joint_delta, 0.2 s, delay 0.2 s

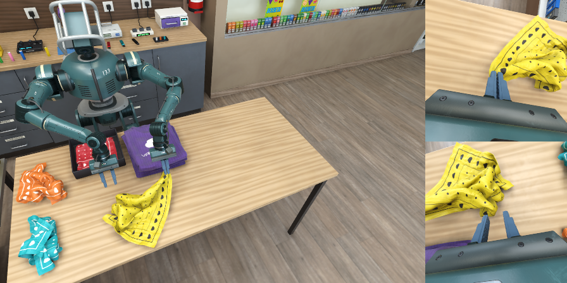R joints 103 13 -114 71 -92 62 61, 627 -62 130, 41 -1 -91, -1 -100 1, 31. L joints 96 27 -99 65 82 -66 36, 672 185 144, 42 -2 -91, -8 -100 -1, 2. Torso joints 352. Base. Camera 1397 16 1102, -61 33 -72, 43 90 6

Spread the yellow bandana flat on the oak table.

R495486501488500501503500 L504560514519514479423498 B500500500
